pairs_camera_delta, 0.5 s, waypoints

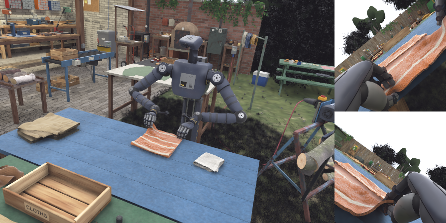R -120 107 1763, -18 87 -46, -4 -47 -88, 0, tips 16 35 123, 21 47 125, 5 44 124, -12 46 122, -28 49 109. L 89 182 1735, -40 91 -9, 46 28 84, 17, tips 16 -34 124, 21 -65 125, 4 -66 125, -12 -63 122, -28 -64 109. Base. Camera 1621, 9 -92 -38

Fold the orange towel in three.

R: position x=+0 y=+0 z=+0 thumb thumb_x=+4 thumb_y=+35 thumb_z=-18 index index_x=-3 index_y=-23 index_z=-13 middle middle_x=+1 middle_y=-9 middle_z=-6 ring ring_x=+0 ring_y=+0 ring_z=+0 little little_x=+0 little_y=+0 little_z=+0 | L: position x=+0 y=+2 z=-1 rotation rx=+0.2 ry=+0.0 rz=-0.2 grip=-12 thumb thumb_x=+0 thumb_y=-6 thumb_z=-2 index index_x=-1 index_y=+6 index_z=-1 middle middle_x=+0 middle_y=+5 middle_z=+0 ring ring_x=+0 ring_y=+4 ring_z=+0 little little_x=+1 little_y=+4 little_z=+0 | base forward=+0 left=+0 turn_left=+0.0
